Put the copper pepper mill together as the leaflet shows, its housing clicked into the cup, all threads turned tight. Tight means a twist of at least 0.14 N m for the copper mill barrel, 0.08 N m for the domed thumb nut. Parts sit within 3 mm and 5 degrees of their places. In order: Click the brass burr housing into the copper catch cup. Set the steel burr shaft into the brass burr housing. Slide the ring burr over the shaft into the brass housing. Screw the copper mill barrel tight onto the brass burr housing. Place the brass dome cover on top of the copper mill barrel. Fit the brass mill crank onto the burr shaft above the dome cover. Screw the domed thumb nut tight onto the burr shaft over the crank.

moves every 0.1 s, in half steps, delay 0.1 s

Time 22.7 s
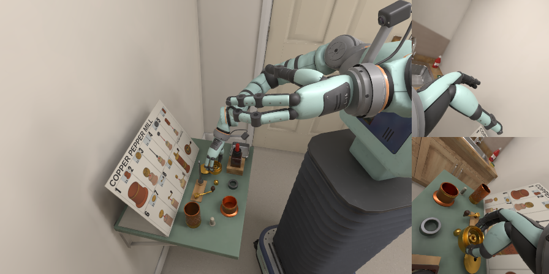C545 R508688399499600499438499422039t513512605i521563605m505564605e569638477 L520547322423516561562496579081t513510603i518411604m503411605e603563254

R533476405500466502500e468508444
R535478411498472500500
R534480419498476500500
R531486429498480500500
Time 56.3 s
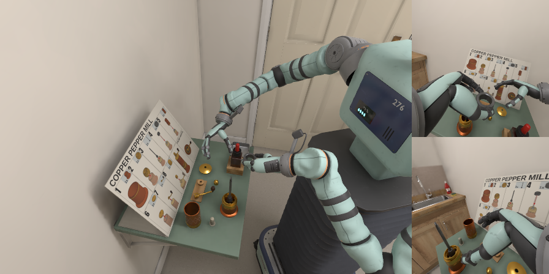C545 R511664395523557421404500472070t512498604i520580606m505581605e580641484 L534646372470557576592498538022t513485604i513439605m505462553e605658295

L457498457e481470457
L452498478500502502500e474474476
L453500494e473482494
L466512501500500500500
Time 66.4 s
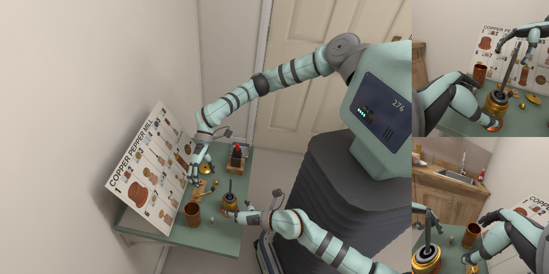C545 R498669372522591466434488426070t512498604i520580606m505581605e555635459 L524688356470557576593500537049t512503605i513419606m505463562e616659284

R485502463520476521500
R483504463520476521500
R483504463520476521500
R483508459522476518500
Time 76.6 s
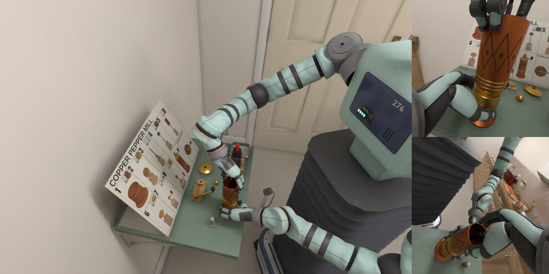C545 R520668366498600499568501426046t513511605i521569605m505570605e548632437 L520700365471558576593500536047t513489605i520430605m505430605e613662296

R502502502
R502502500
R502502500
R502502500
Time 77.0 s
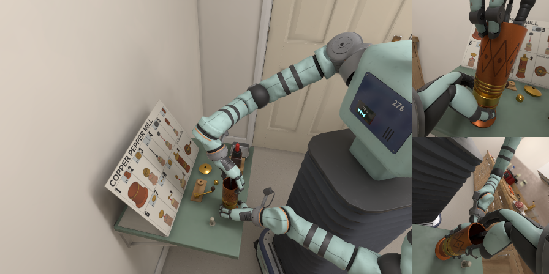C545 R520669366498600499567501426046t513511605i521569605m505570605e549633437 L520700365471558576593500536047t513490605i519430605m505430605e613663296

hold
hold
hold
R504498502500542500500t502531492i497484498m500485497
R504498502500582500500t501526494i497486499m501487498
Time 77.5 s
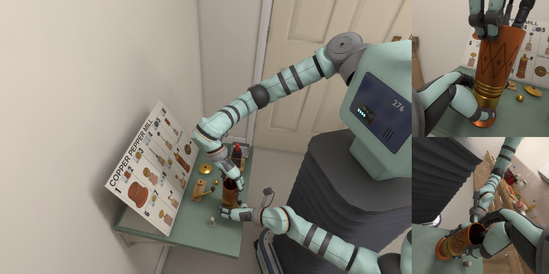C545 R520670366498600499567501426046t513511605i521569605m505570605e549633437 L520700365471558576593500536047t513490605i519430605m505430605e613663296

R504498502500596500500t501523495i498488499m501489498e538542551
R502498502500598500500t502520496i498489499m501490498
R502498502500598500500t502518497i498490499m500491498e539536531
R502498500500596500500t502516498
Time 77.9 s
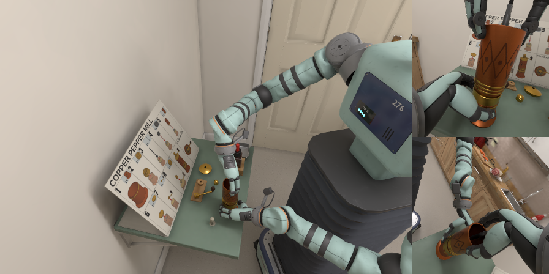C545 R520670367498600501507501400047t512511604i520570605m506571606e556641448 L520700365471558576593500535047t513490605i519430605m505430605e613662296

R502498500500596502500t501515498i498490499m500491499e534536497
R504500500500598502500i499491499
R502500502500598500500t501515498m501492499
R502498502500598500500
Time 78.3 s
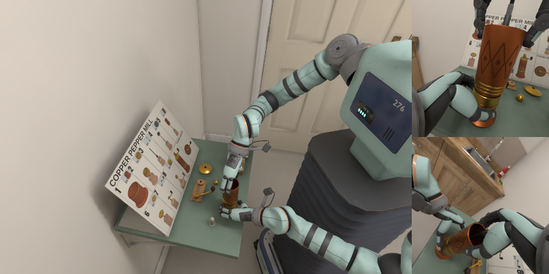C545 R520670366499600502438501421047t513510604i519570605m505571605e563649448 L520700365471558576594500535047t513490605i519431605m505430605e613662296

R504498500502598500500
R504500500502598500500t500514498m500493499e524520418 Lt502463488i499520496
R504498500502598500500e510502423
R502498500504590502500
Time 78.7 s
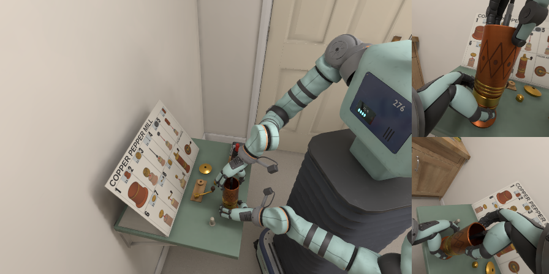C545 R520670366501600501401501484047t513510604i520570605m506571605e570655433 L520700365471558576594501535047t513490605i519431605m505431605e613662296

R502498500504556500500e527506434
R506498502502520500500
hold
hold
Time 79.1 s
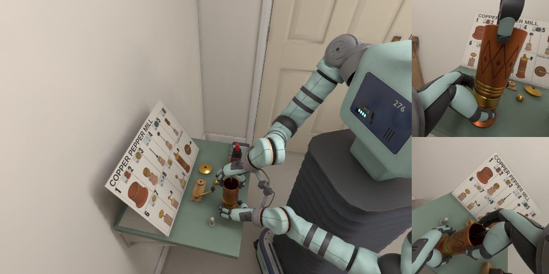C545 R520670366501600502404501527048t513510604i520570605m506570605e574656420 L520700365471558576593500535047t512490605i520431605m505431605e613662296

Rt501511499i499494500m500495499
Rt500504500i500498500m500498500
R502500500t500499500i500501500m500501500
R502498500500492500500t500499500i500501500m500501500
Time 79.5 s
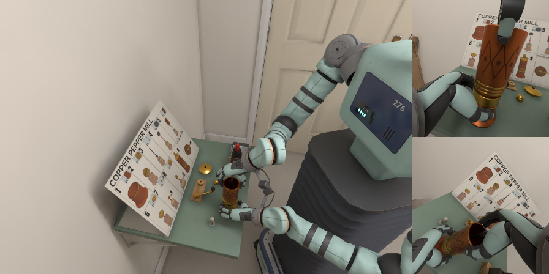C545 R520670366501600502404500527048t513510604i520570605m506571605e574656420 L520700365471558576593500536047t512490605i520431605m505431605e613662296

R500498502500458500500t500498500i499502500m500502500
R500498502500422500500t499498500i499502500m500503500
R502498504500404498500t499493500i500505500m500506500 L502496502500500500500
R504496504500398498500m500504500
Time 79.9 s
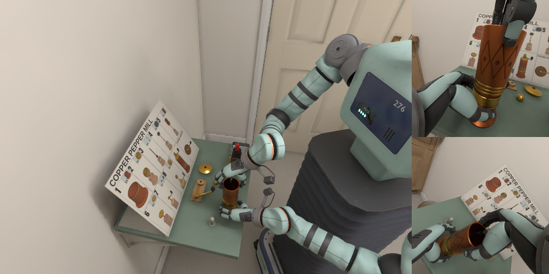C545 R520670366500600503400500497053t513507604i520572605m506573605e567653432 L520700365471558576593500536047t512490605i520431605m505431605e613662296

R502496502498398498500t500495500i500503500
R502496500498398498500
R502494500498398498500
R502494500498400498500
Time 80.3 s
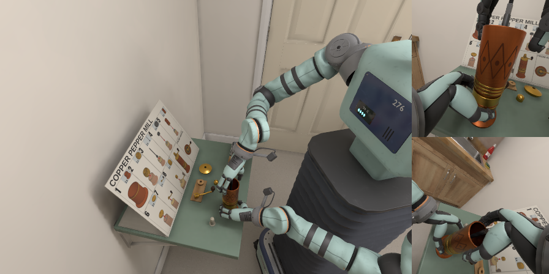C545 R520670367499600503424501435062t513502605i520577605m506577605e558642451 L520700365471558576593500536047t512490604i520431605m505431605e613662296

R502496500498400500500e474464506
R502496500498400500500
R500494500498400498500e473476464
R500494500500400498500
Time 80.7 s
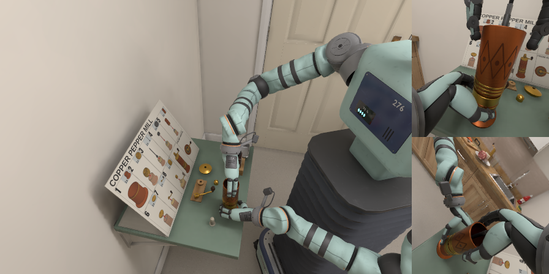C545 R520670367497600502489501401063t513501605i520577605m506577605e552634454 L520700365471558576593500536046t512490604i520431605m505431605e613662296

R504496498500400500500
R504496498500400500500
R502494498500400500500
R502496500500400500500
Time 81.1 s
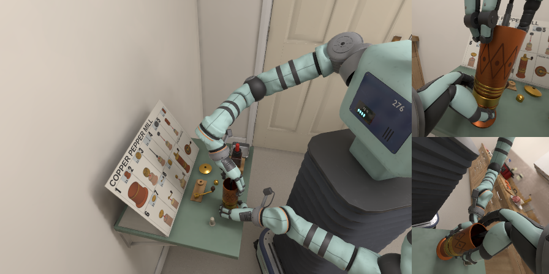C545 R520670367498600499568501427063t513501605i520577605m506577605e546628441 L520700365471558576593500536047t512490604i520431605m505431605e613663296

R504496500500400500500
R504496500500406502500
R502496500502442502500 Lt504463488i499519497m499518496
hold
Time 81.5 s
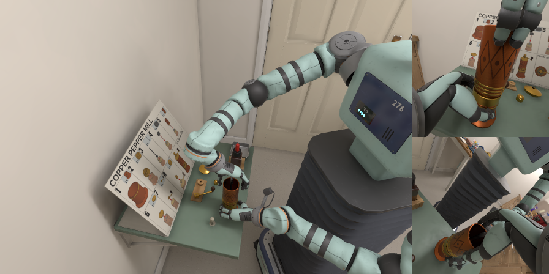C545 R520670366500600497600500492063t513501605i520577605m506577605e543619422 L520700365471558576593500536047t512490604i520431605m505431605e613663296

hold
hold
hold
R502498500502500500500t500503500i500497500m499497500
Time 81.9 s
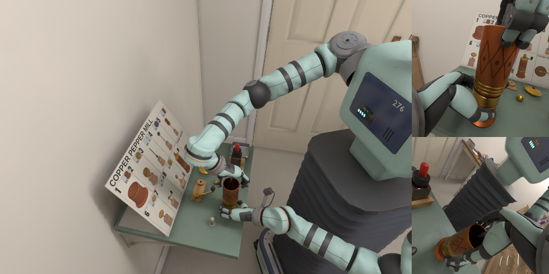C545 R520670366500600498600500501063t513501605i520577605m506577605e543618419 L520700365471558576593500536047t512489604i520430605m504430605e613663296

Rt500505500i500494500m499495500
R502498500502500500500
R500498500504500500500t500505500i500495500m500495500
Rt500505500i500495500m500495500
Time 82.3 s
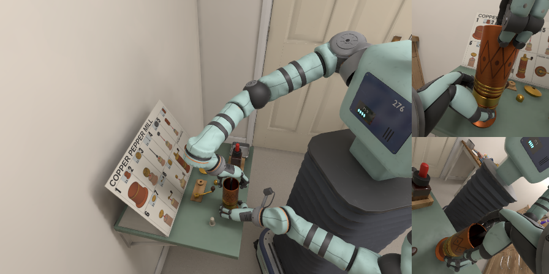C545 R520670366500600499600500501055t513505605i520572605m505573605e543618418 L520700365471558576593500536047t512490604i520430605m504430605e613663296

Ri500498500m500495500
R502496502t499500500i500499500m500499500
R502496502500506500500t500505500i500497500m500498499
R502496502500542500500t500510500i500495500m500496499
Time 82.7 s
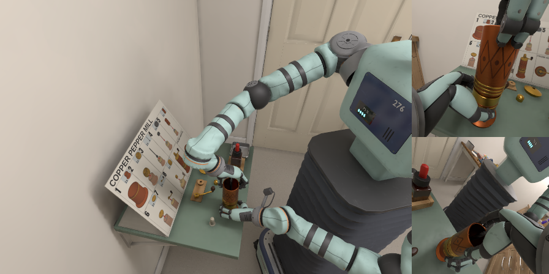C545 R520670366500600500600500501050t513507605i520570605m505570606e543617417 L520700365471558576593500536047t512489604i520430605m504430605e613663296

R502498502500580502500t501513499i499494500m500494499
R502498504500596502500i499494500
R502496506498600500500t502513499i499493500m500493499
R502498504498602500500t502512499
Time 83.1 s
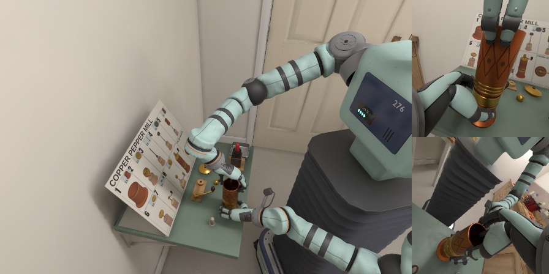C545 R520670366499600501588501453048t512509605i520570605m505570605e543622430 L520700365471558576593500536047t512489604i520430605m504430605e613662296

R502498504498602500500i499492499e529540584
R502498504498600500500
R502498502498600500500
R502498502500600500500e526520550
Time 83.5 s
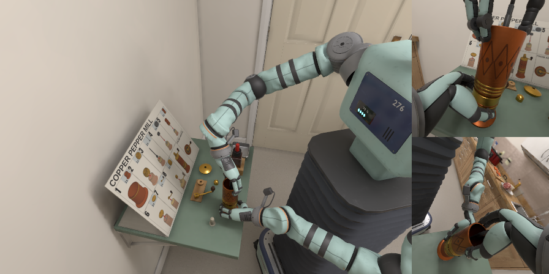C545 R520670366500600501532501405048t512509605i520569605m505570605e548630449 L520700365471558576593500536047t512489604i520430605m505430605e613662296

R504498502500600500500
R504498502498600502500e523528516
R504498500498600502500
R504498500500602500500
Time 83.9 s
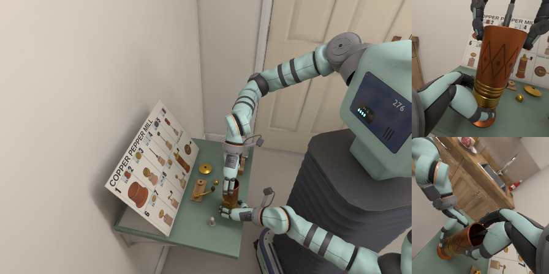C545 R520670367500600501459501409048t513509605i520570605m505570605e553634456 L520700365471558576593500536047t512489604i520430605m505430605e613662296

R504498500500602500500e522544448
R504498500500600502500
R504498500500602502500
R502498500502602502500
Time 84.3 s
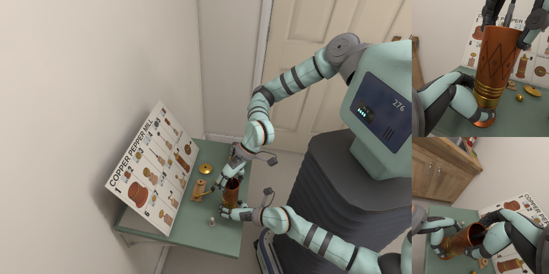C545 R520670367501600499407501462048t513509605i520570605m505570605e558644446 L520700365471558576593500536047t512490604i520431605m505430605e613662296

R504498500502594500500
R506498500502558500500
R504498500502522502500
hold
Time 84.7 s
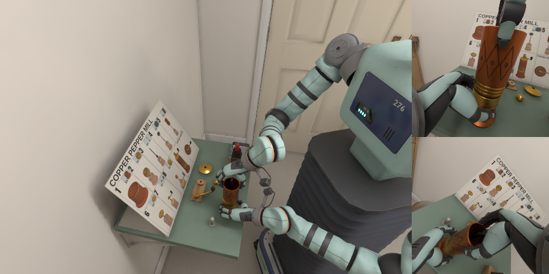C545 R520670366501600499403501524048t514509605i520570605m505569605e568654426 L520700365471558576593500536047t512490604i520431605m505430605e613662296

hold
Rt500509499i500494500m500495499
Rt500503500i500498500m500498500
Rt500499500i500501500m500501500
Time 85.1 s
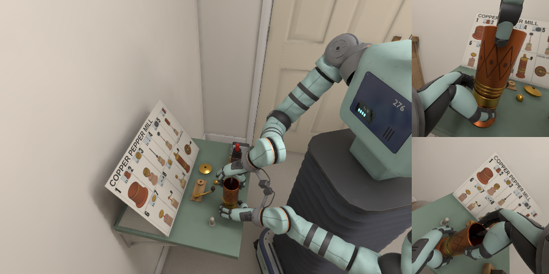C545 R520670366500600500403500526048t514509605i520570605m505569605e569654425 L520700365471558576593500536047t512490604i520431605m505430605e613662296

R502496502500492500500t500499500i500501500m500501500
R502496502500458500500t500498500i499502500m500502500
R502498502500422500500t500497500i499502500m500502500
R502498504500404500500t500494500i500505500m500506500
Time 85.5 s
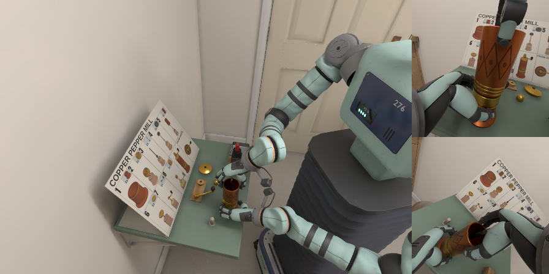C545 R520670366500600500401500513051t514507605i520572605m505571605e566652430 L520700365471558576593500536047t512490604i520431605m505430605e613662296

R502496504500398498500t499495500
R502496502498398498500
R502496500498400498500
R502496500498400498500
